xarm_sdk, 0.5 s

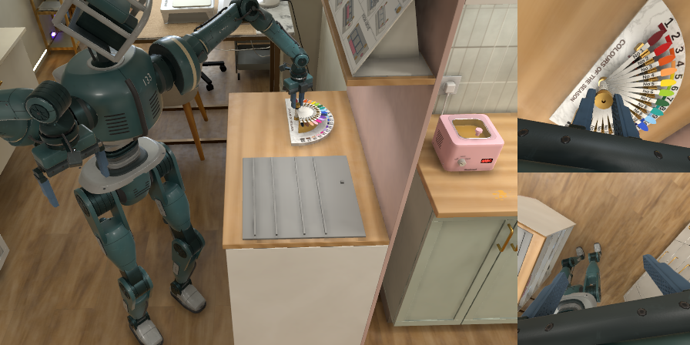R 375 -300 506, 0 0 -100, 0 -100 0, 110. L 149 712 96, 0 0 -100, 29 96 0, 25. Base. Camera 1137 -554 1191, -51 53 -68, 73 68 -1
right.set_servo_cartesian([375.0, -300.3, 506.2, -179.9, 0.0, 0.0])
right.set_gripper_position(850)
left.set_servo_cartesian([148.6, 712.4, 95.5, 179.9, 0.1, 163.4])
left.set_gripper_position(193)
base.move(0.0, 0.0, 0.0)

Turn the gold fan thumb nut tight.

right.set_servo_cartesian([375.0, -300.4, 506.1, -179.9, 0.0, 0.0])
left.set_servo_cartesian([148.0, 711.8, 95.5, 179.9, 0.1, 119.0])
left.set_gripper_position(0)
base.move(-0.2, 0.0, 0.0)
